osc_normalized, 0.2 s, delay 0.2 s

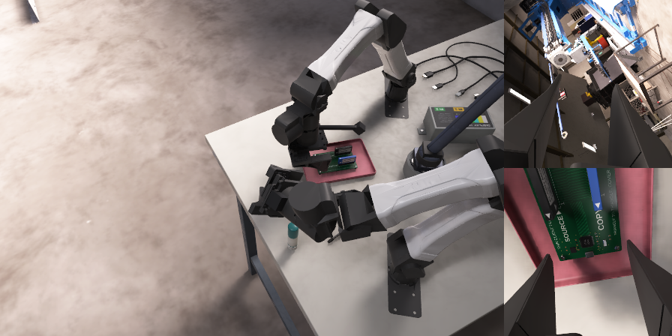R 273 15 36, -1 1 -100, -33 94 1, 75. L 377 223 200, 77 -62 -17, 35 62 -70, 52. Camera 278 722 894, 16 -59 -79, -98 -19 -6

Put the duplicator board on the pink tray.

[0.002, 0.002, 0.187, 0.041, -0.029, 0.000, -1.00, 0.000, 0.000, 0.000, 0.000, 0.000, 0.000, -0.39]
